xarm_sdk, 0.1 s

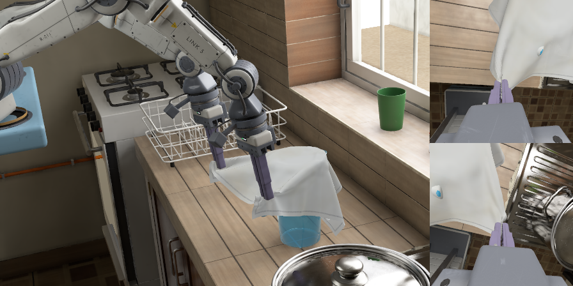R 770 -439 206, 13 -7 -99, 20 -98 9, 2. L 730 -245 206, 11 -11 -99, 19 -97 13, 2. Camera 368 -1581 807, 24 90 -37, 95 -29 -9
right.set_servo_cartesian([769.9, -438.9, 206.0, 174.6, -6.7, 12.2])
right.set_gripper_position(24)
left.set_servo_cartesian([730.3, -245.1, 206.0, 172.8, -5.0, 11.9])
left.set_gripper_position(20)

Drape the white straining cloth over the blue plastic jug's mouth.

right.set_gripper_position(57)
left.set_servo_cartesian([730.3, -245.1, 206.1, 172.8, -5.0, 11.9])
left.set_gripper_position(0)
